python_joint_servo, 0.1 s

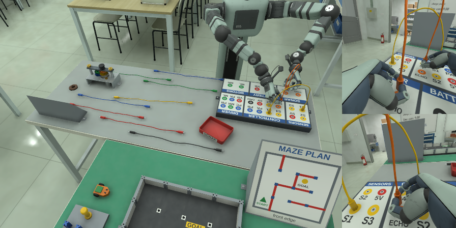R joints 93 -2 62 58 20 29 16, 711 101 74, 43 71 -56, 87 -50 4, 2, tips 15 28 90, 15 48 91, 5 38 52, -9 36 47. L joints 112 46 38 109 -4 34 -2, 607 159 70, 43 -69 -58, -87 -49 -5, 3, tips 14 -28 90, 15 -48 91, 5 -38 52, -9 -36 47. Torso joints 644. Base. Camera 1582 -406 925, -68 -5 -73, -2 100 -5
right.servo_j([1.632, -0.029, 1.079, 1.010, 0.353, 0.508, 0.271])
right.gripper.move(0.002)
right.move_thumb(0.015, 0.028, 0.090)
right.move_index(0.015, 0.048, 0.091)
right.move_middle(0.005, 0.038, 0.052)
right.move_ring(-0.009, 0.036, 0.047)
left.servo_j([1.951, 0.803, 0.664, 1.900, -0.070, 0.592, -0.031])
left.gripper.move(0.003)
left.move_thumb(0.014, -0.028, 0.090)
left.move_index(0.015, -0.048, 0.091)
left.move_middle(0.005, -0.038, 0.052)
left.move_ring(-0.009, -0.036, 0.047)
torso.move(0.644)
base.move(0.000, 0.000, 0.000)

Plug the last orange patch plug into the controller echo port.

right.servo_j([1.614, -0.042, 1.057, 0.990, 0.337, 0.513, 0.259])
right.gripper.move(0.000)
right.move_thumb(0.016, 0.035, 0.087)
right.move_index(0.016, 0.041, 0.087)
left.servo_j([1.946, 0.790, 0.666, 1.881, -0.030, 0.567, 0.005])
left.gripper.move(0.000)
left.move_thumb(0.015, -0.034, 0.087)
left.move_index(0.016, -0.041, 0.087)
